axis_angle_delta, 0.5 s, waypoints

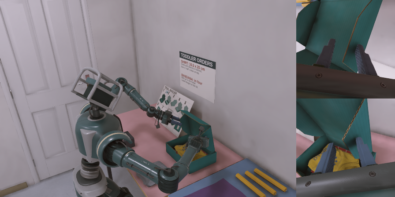R 579 -210 213, 70 63 -34, 67 -74 0, 40. L 573 15 212, 73 -59 -35, 63 78 0, 41. Base. Camera -196 -1232 1055, 37 84 -41, 90 -43 -8

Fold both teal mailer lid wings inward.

right position: -1.7 -0.1 -1.3; rotation: 0.01 -0.40 0.92 2.0; gripper: 4.0
left position: -1.8 -0.1 -1.4; rotation: -0.26 -0.27 -0.93 2.1; gripper: 4.0
base: 0.0 0.0 0.0
